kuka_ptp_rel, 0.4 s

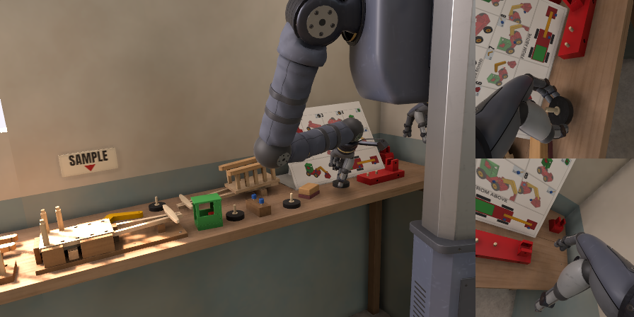R joints 9 22 -8 112 16 -81 15, 520 -259 158, 0 0 -100, 100 0 0, 96, tips 15 -12 123, 23 106 124, 6 106 125, -10 40 66, -22 39 59. L joints 19 17 -60 99 -8 -72 37, 458 32 42, 9 22 -97, -93 37 0, 48, tips 15 -15 124, 24 -79 125, 6 -78 125, -9 -41 58, -21 -40 53. Torso joints 830. Base. Camera -732 455 443, 97 -6 -24, -8 -99 -7

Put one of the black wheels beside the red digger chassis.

L: PTP_REL {A1 4.97, A2 -10.90, A3 0.72, A4 -13.76, A5 -2.51, A6 -1.49, A7 3.38}
L: GRIP(32.9)
L: SET_thumb({thumb_x 1.1, thumb_y -11.5, thumb_z -3.5})
L: SET_index({index_x -0.4, index_y 5.1, index_z -1.7})
L: SET_middle({middle_x -1.0, middle_y 5.5, middle_z -1.9})
L: SET_ring({ring_x -0.9, ring_y -1.7, ring_z -0.9})
